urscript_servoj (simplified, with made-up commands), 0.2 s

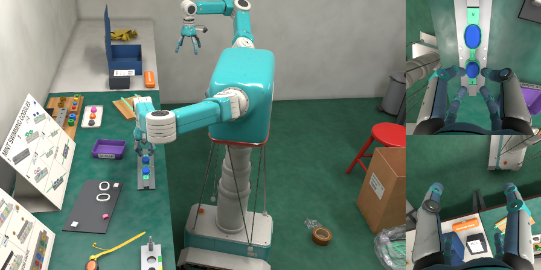R joints 117 104 -98 118 -66 94 170, 345 -419 255, -1 0 -100, 69 72 -1, 126, tips 0 -73 123, 72 0 123, 0 72 123, -72 0 123. L joints 79 78 -82 127 -91 75 129, 368 294 74, 0 0 -100, 44 90 0, 39, tips 0 27 123, 27 0 123, 0 -26 123, -26 0 123. Torso joints 389. Base. Camera -75 1558 1043, 13 -82 -55, -98 -19 4
right: servoj([2.0350, 1.8099, -1.7123, 2.0637, -1.1576, 1.6406, 2.9604])
right: rq_move(0)
right: set_thumb([0.000, -0.073, 0.123])
right: set_index([0.072, 0.000, 0.123])
right: set_middle([0.000, 0.072, 0.123])
right: set_ring([-0.072, 0.000, 0.123])
left: servoj([1.3853, 1.3694, -1.4381, 2.2221, -1.5795, 1.3126, 2.2553])
left: rq_move(175)
left: set_thumb([0.000, 0.027, 0.123])
left: set_index([0.027, 0.000, 0.123])
left: set_middle([0.000, -0.026, 0.123])
left: set_ring([-0.026, 0.000, 0.123])
set_torso([0.389])
set_base([0.000, 0.000, 0.0000])

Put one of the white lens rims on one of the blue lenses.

left: servoj([1.3845, 1.3698, -1.4381, 2.2253, -1.5810, 1.3123, 2.2587])
left: set_thumb([0.000, 0.026, 0.123])
